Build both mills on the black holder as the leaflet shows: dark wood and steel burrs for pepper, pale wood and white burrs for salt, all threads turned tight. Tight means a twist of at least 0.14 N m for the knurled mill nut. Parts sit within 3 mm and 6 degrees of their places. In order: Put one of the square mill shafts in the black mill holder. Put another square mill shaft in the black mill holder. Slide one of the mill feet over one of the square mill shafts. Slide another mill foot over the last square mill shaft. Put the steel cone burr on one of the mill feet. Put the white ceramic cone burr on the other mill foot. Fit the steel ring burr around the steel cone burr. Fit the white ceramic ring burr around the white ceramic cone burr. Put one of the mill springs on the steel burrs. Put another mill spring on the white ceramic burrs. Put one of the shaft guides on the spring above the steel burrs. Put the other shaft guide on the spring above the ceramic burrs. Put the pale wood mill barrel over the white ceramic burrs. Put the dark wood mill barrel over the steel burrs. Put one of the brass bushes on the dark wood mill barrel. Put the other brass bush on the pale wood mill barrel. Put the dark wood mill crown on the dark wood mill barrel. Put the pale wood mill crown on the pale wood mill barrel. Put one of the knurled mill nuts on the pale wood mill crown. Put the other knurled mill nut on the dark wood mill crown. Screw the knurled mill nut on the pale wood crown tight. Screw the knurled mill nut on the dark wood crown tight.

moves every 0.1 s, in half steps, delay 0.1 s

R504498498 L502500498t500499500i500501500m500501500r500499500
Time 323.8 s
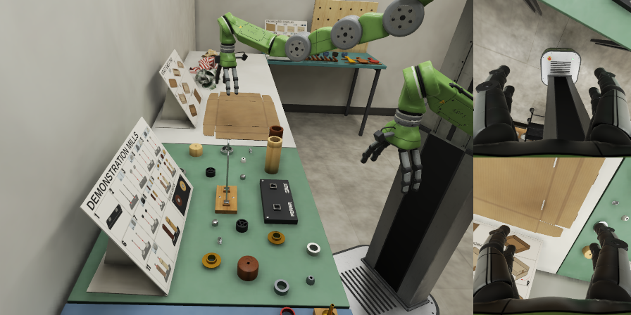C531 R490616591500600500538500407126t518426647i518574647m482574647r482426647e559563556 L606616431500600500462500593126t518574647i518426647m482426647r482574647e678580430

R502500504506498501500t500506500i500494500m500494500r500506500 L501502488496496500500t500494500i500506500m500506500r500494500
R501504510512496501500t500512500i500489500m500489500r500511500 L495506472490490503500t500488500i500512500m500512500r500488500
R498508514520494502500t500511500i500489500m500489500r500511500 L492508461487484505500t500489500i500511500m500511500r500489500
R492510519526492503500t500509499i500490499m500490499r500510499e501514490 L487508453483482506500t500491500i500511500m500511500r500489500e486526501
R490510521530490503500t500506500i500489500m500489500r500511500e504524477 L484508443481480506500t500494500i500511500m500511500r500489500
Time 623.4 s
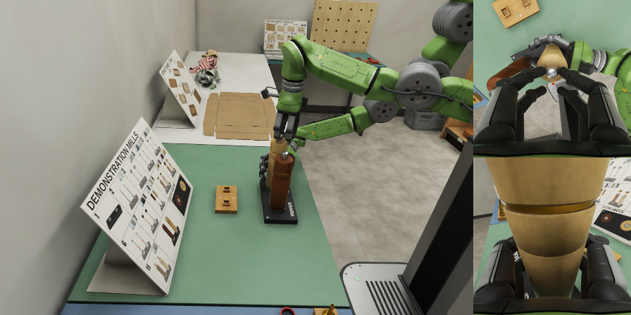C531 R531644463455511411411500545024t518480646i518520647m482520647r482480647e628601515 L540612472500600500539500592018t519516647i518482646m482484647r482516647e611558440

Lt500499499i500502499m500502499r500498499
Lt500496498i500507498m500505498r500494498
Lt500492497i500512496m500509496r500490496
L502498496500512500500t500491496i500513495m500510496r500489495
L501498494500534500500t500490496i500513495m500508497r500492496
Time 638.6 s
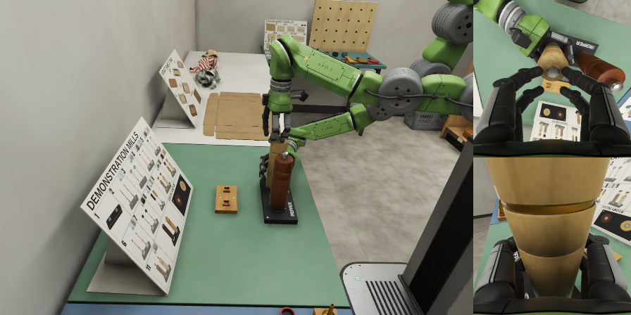C531 R531644463455511411411500545024t518480646i518520647m482520647r482480647e627599515 L532613472500600500534500406027t519521647i518478646m482479646r482522646e603562442

L517498486500382500500
L519500488500382500500
L521500492502380500500
L522498496502380500500
L522498500500380500500e514492499
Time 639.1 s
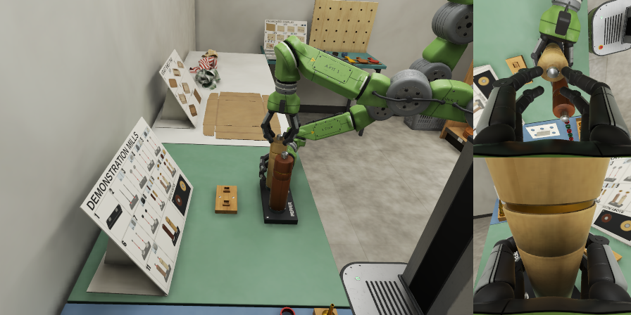C531 R531644463455511411411500545024t518480646i518520647m482520647r482480647e627599515 L536613469500600500599501486027t519521647i518478646m482479646r482522646e607562440

L521498506500380500500e510492503
L517498510500382500500e508486503
Re490492501 L515498512500380498500e507480505
L513500513502380500500
L509500513502388500500t500496499i500502500m500502500r500498500
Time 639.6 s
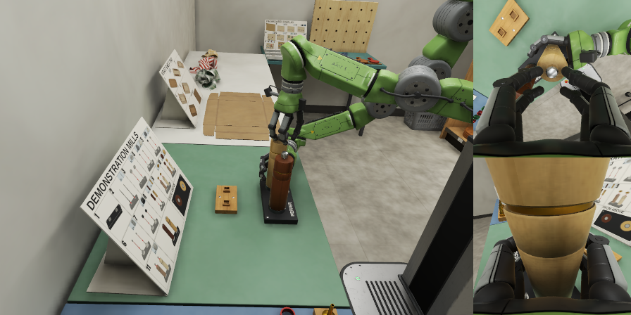C531 R531644463455511411411500545024t518480646i518520647m482520647r482480647e626597515 L540613471500600500558500581027t519521647i518478646m482479646r482522646e611559440

L507498507500430500500t500494499i500504500m500504500r500496500e497490506
L504496504500472500500i500504500m500504500r500496500
Lt500496500i500504500m500504500r500496500
Lt500496500i500504500m500504500r500496500
L502498498t500501500i500500501m500504500r500496500
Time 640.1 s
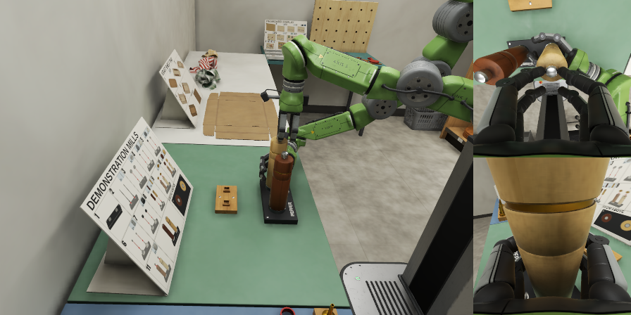C531 R531644463455511411411500545024t518480646i518520647m482520647r482480647e626598515 L541613473500600500508500600018t519516646i518482646m482483646r482518646e611557441

Lt500499499i500503499m500501499r500498499
Lt499495498i500508497m500505498r500495498
Lt500491497i500513495m500510496r500490496
Lt500490497i500513495m500510496r500490496
L502498498500504500500i500513495m500507497
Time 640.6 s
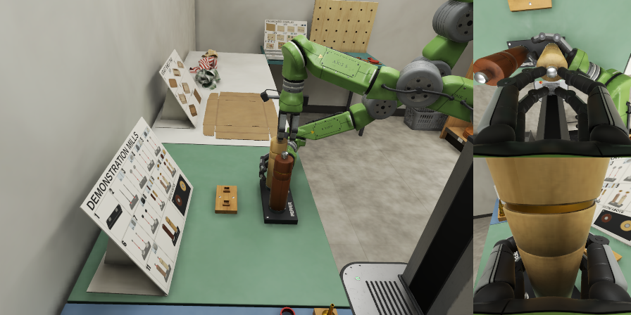C531 R531644463455511411411500545024t518480646i518520647m482520647r482480647e626598515 L541613473500600500509500600015t518515646i518483646m482490644r482510644e611557441

L501496494500524500500i500514495
L501498490500548500500m500504499r500496499
L499498486500580502500t500491496
L496498482500606502500e491522495
Re500504500 L492498483500618500500e485524496
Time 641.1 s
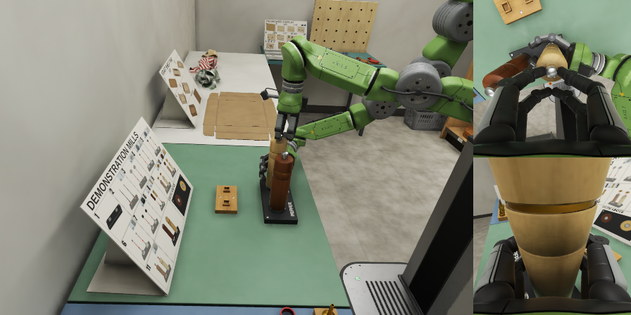C531 R531644463455511411411500545024t518480646i518520647m482520647r482480647e626598515 L540613472500600500541500591014t519514646i518484646m482494643r482506643e611559440

L488498485500620500500
L485498492500622500500
L485498496500622502500
L486498499500622502500
L484498502500622502500
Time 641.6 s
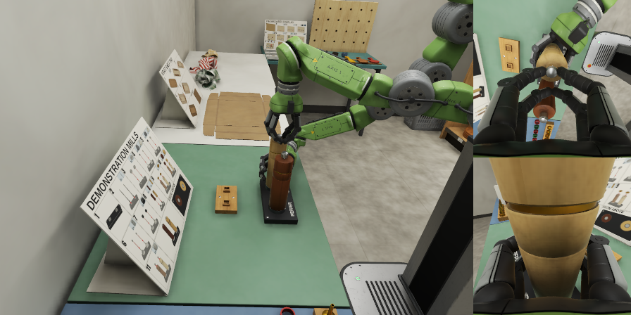C531 R531644463455511411411500545024t518480646i518520647m482520647r482480647e627599515 L536613469500600500600500506014t519514646i518484646m482494643r482506643e607563440

L487498505500620500500
L489498509500620500500
L491498513500620502500
L494496515500620502500
L500496516500622502500
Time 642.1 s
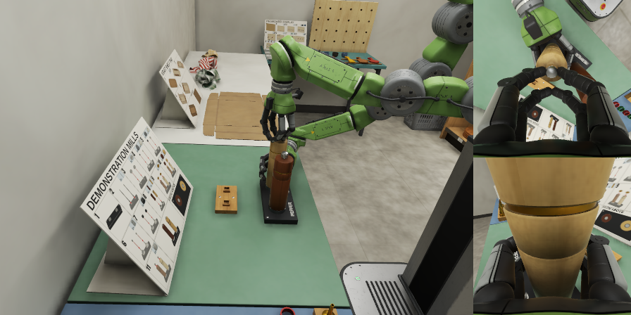C531 R531644463455511411411500545024t518480646i518520647m482520647r482480647e627599515 L532613471500600500551500414014t519514646i518484646m482494643r482506643e603563442

L504498518500622502500
L508498517500622500500
L510498515500622500500
L513498513500622502500
L517496510500620502500
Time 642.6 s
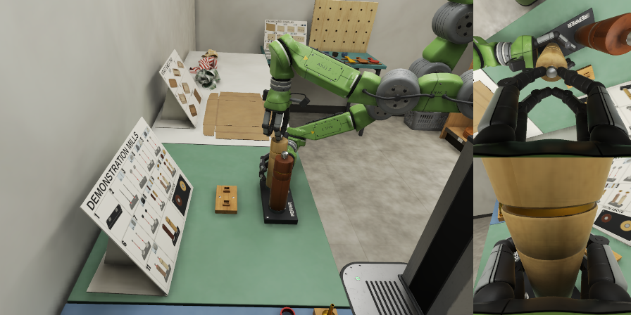C531 R531644463455511411411500545024t518480646i518520647m482520647r482480647e627599515 L532613476500600500446500416014t519514646i518484646m482494643r482506643e602564444

L521498506500620500500
L523498504500620500500
L522496500500620500500
L521498494498620500500
L519498490498622500500
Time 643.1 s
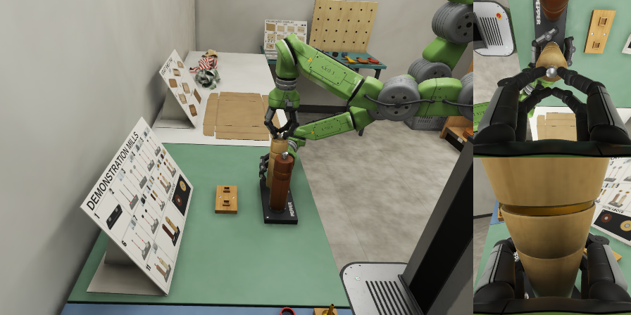C531 R531644463455511411411500545024t518480646i518520647m482520647r482480647e627599515 L537613478500600501400500509014t519514646i518484646m482494643r482506643e605569445

L519498488500622500500
L516498484500620500500
L512496483500612500500
L509498487500572500500
hold
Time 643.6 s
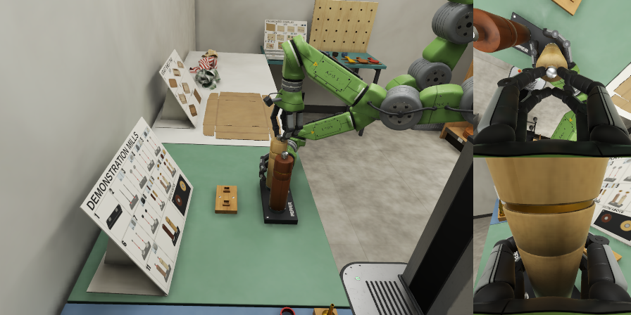C531 R531644463455511411411500545024t518480646i518520647m482520647r482480647e627599515 L540613475500600500461500592014t519514646i518484646m482494643r482506643e607574444

L504496498500504500500
hold
Lt500493498i500510497m500503499r500497499
Lt500498499i500503499m500501499r500499499
Lt500501500i500499500m500499500r500501500
Li500499500m500499500r500501500
Lt500501500i500499500m500498500r500502500
Lt500502500i500498500m500497500r500503500
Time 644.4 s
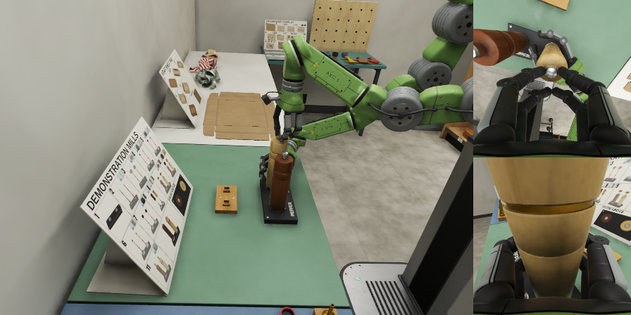C531 R531644463455511411411500545024t518480646i518520647m482520647r482480647e627599515 L541613475500600500472500596018t519516647i518482647m482492644r482508644e607575443

Lt500505500i500495500m500492501r500508501
Lt500505500m500490502r500510502
Li500498500m500491502r500509502
Lm500494502r500506502
Li500501500m500496501r500504501
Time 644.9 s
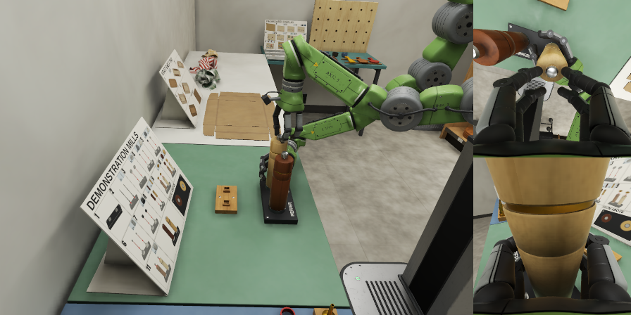C531 R531644463455511411411500545024t518480646i518520647m482520647r482480647e627599515 L541613475500600500472500596028t519521647i518478647m482482645r482518645e607575443

hold
hold
L498498504500454500500
L495498509500410500500
L493496511500390500500
L491498509500386500500
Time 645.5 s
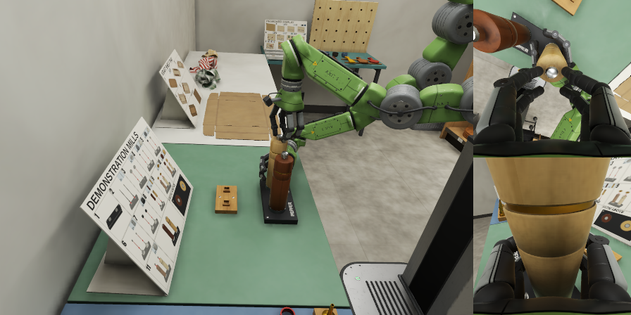C531 R531644463455511411411500545024t518480646i518520647m482520647r482480647e627599515 L540613476500600500444500583027t519521647i518478647m482479646r482521646e607573444

L489498507500386502500
L486498503500388502500
L486496499502388500500
L485496496502386500500
L487498493500388500500e490482499
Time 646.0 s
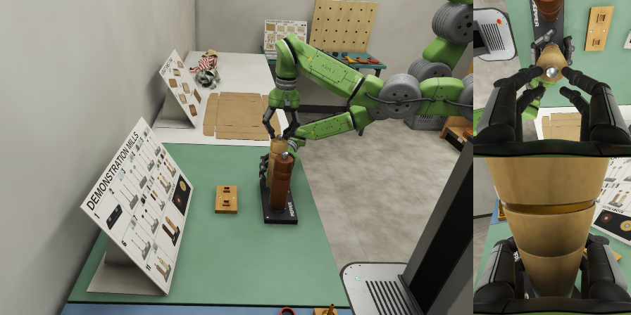C531 R531644463455511411411500545024t518480646i518520647m482520647r482480647e627599515 L536613478500600500400500495027t519521647i518478647m482479646r482521646e604566445

L487498489500388502500
L491498487500388502500
L492496485500386500500
L496498482502386500500
L500498480502386500500
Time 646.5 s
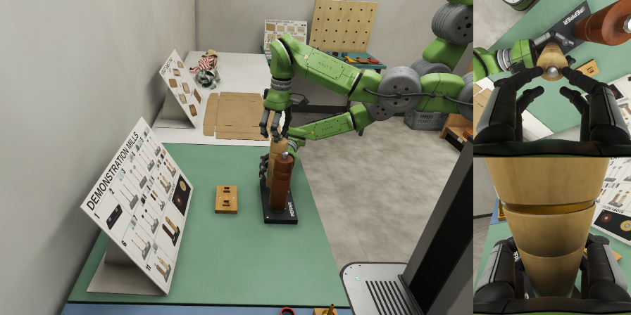C531 R531644463455511411411500545024t518480646i518520647m482520647r482480647e627599515 L532613476500600500453500412027t519521647i518478647m482479646r482521646e602561444

L504500479500388500500e503494490
L506498481500388500500e503498492
L510498483500386500500
L512498483500388500500
L516500484500388500500
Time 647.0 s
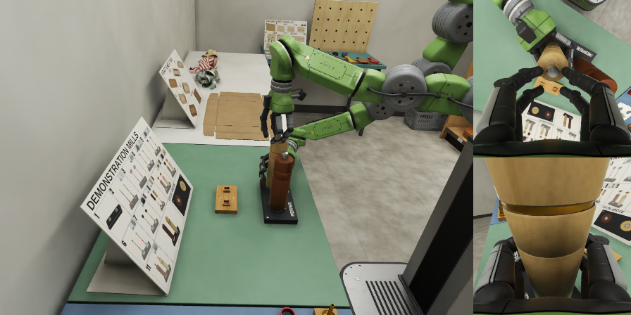C531 R531644463455511411411500545024t518480646i518520647m482520647r482480647e627598515 L532613471499600500551500414027t519521647i518478647m482479646r482521646e604560442

L517498488502386500500
L519498492502386500500
L520498496500388500500e512494497
L520498500500388498500e510498499
L518498502500394498500e508504499
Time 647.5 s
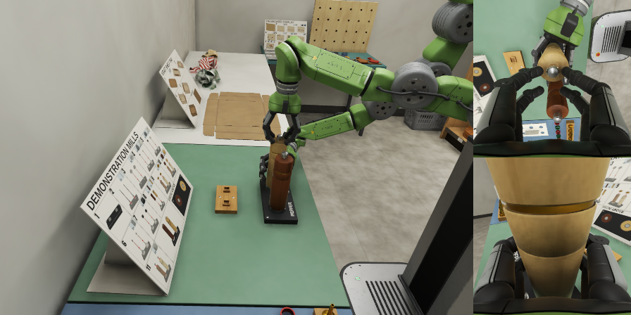C531 R531644463455511411411500545024t518480646i518520647m482520647r482480647e627598515 L536613469499600500600501499027t519521647i518478647m482479646r482521646e608558439

L514500501500432500500e504504500
L508500499500474500500
hold
hold
hold
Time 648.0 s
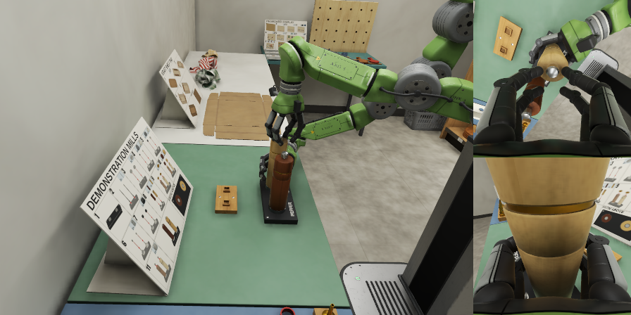C531 R531644463455511411411500545024t518480646i518520647m482520647r482480647e626598515 L538613469500600500588500548027t519521647i518478647m482479646r482521646e610559439

Lt499497500i500503500m500502501r500498501
Lt499495500i500505500m500504501r500496501
Lt500495500i500505500m500504500r500495500
Lt500495500i500506500m500506500r500494500
Lt500499499i500502499m500503499r500497499
Lt500490496i500515494m500515494r500485494
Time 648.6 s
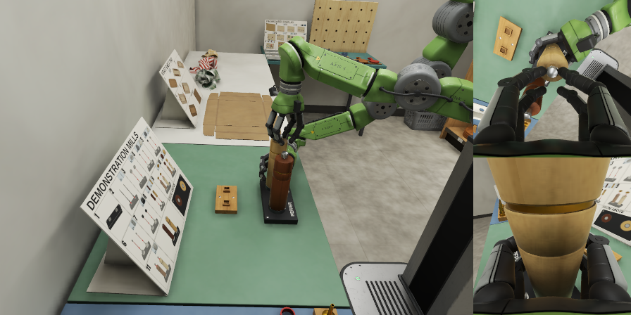C531 R531644463455511411411500545024t518480646i518520647m482520647r482480647e626598515 L538613469500600500588500548017t518516647i518483647m482484647r482516647e610559439

Lt500480490i500528485m500527486r500474486
Lt500474486i500536478m500532480r500468480
L502496498500502502500i500535480m500524485r500476485
L500494498500516502500t500475487i500536479m500525485r500475485
L498494498500532500500
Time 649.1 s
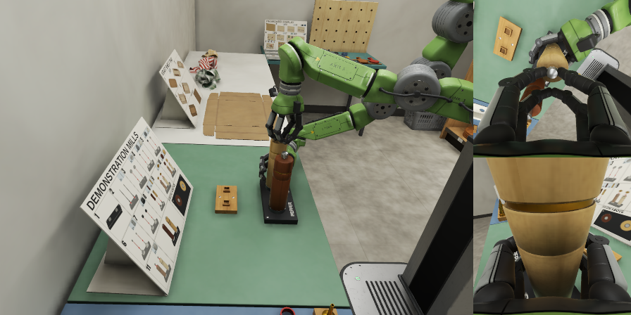C531 R531644463455511411411500545024t518480646i518520647m482520647r482480647e626598515 L538614469500600500589500546012t518514645i518486646m482495642r482505642e610559439

L496494496502552500500
L491494495502570500500
L488494497500592502500
L486494499500608502500
L488494503500616502500
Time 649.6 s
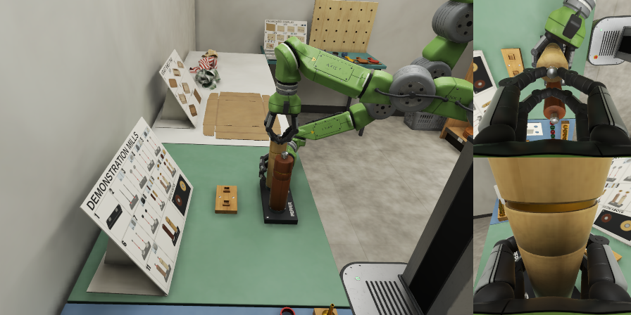C531 R531644463455511411411500545024t518480646i518520647m482520647r482480647e626598515 L535613469500600500599500486012t518514645i518486646m482495642r482505642e607560440

L489494507500618500500e481506508
Re500508500 L489494511500618500500e479508510
L491494513500618500500
R502496500498500502500 L496494515502618500500
L502496516502618500500
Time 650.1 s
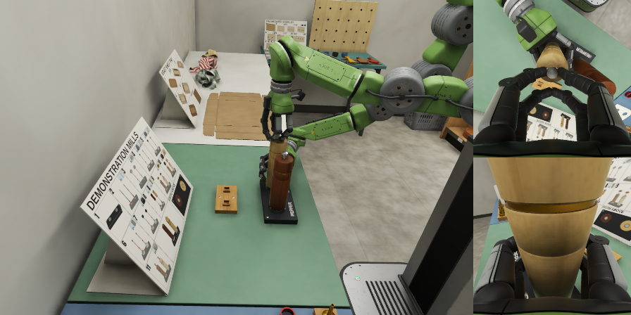C531 R531644463455511411411500545024t518480646i518520647m482520647r482480647e627599515 L532613472500600500535500406012t518514645i518486646m482495642r482505642e603562442

L506496515500618502500
R504496498 L510494515500618502500
L511496513500618500500
L513496511500618500500
L517496510500618500500
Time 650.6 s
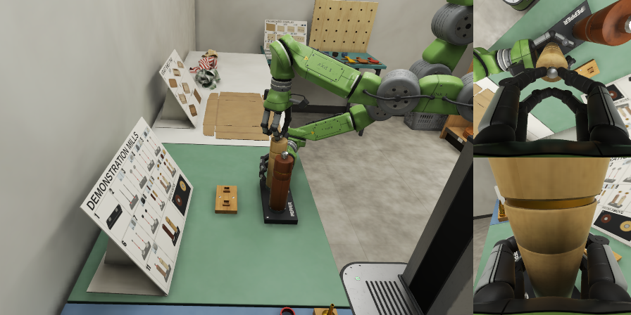C531 R531644463455510411411500545024t518480646i518520647m482520647r482480647e627599515 L533613476500600500435500424012t519514645i518486646m482495642r482505642e603564444

L521496506498616500500
L520496502498610500500
L518496498500600500500
L518494496500592500500
L515494494500584500500
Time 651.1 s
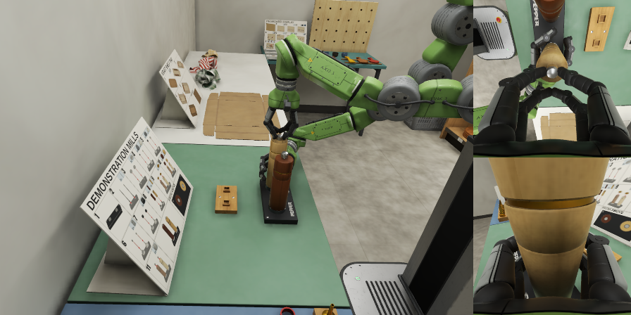C531 R531644463455510411411500545024t518480646i518520647m482520647r482480647e627599515 L537613478500600500401500512012t519514645i518486646m482495642r482505642e605568445

L513494495500574500500
L511494493500562500500
L510496495500544502500
L508496495500530502500
L506496497498516500500
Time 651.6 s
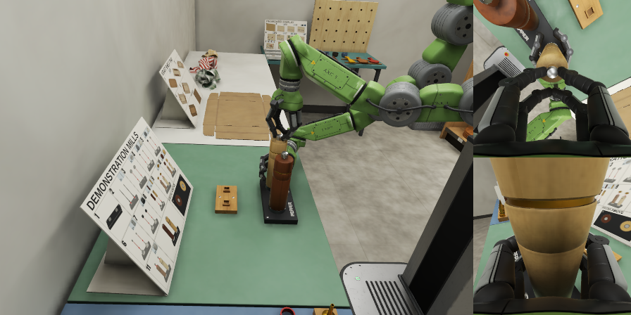C531 R531644463455510411411500545024t518480646i518520647m482520647r482480647e627599515 L539613477500600501422499562012t519514645i518486646m482495642r482505642e606572444

L504496498498500500500
L500494500500470500500
L496494502500446500500
L496494500500458500500
hold
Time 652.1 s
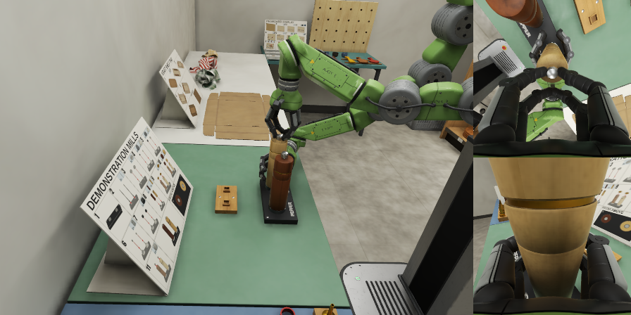C531 R531644463455510411411500545024t518480646i518520647m482520647r482480647e627599515 L538613477500600500411500545012t519514645i518486646m482495642r482505642e606570445

L504494498500498502500
hold
hold
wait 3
L504494498
hold
